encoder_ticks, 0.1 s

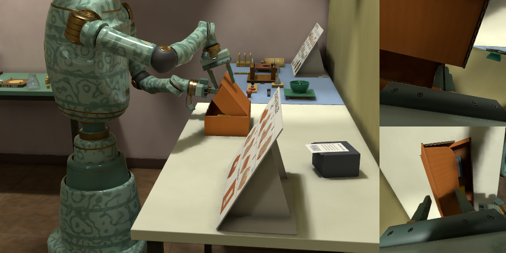R joints 77 12 -71 90 91 -120 19, 548 -18 181, 34 0 -94, -94 0 -34, 58. L joints 16 17 -45 106 -38 -60 88, 543 109 114, 99 2 -13, -2 100 -2, 2. Torso joints 318. Base. Camera 713 -1978 610, -15 94 -29, 99 15 -2
2928,2182,1245,3071,3082,684,2266,58,2236,2238,1539,3254,1613,1362,3054,2,318,0,0,2048

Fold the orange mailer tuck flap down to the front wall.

2889,2205,1218,3141,2903,743,2278,35,2235,2238,1540,3256,1618,1363,3054,0,317,0,0,2048
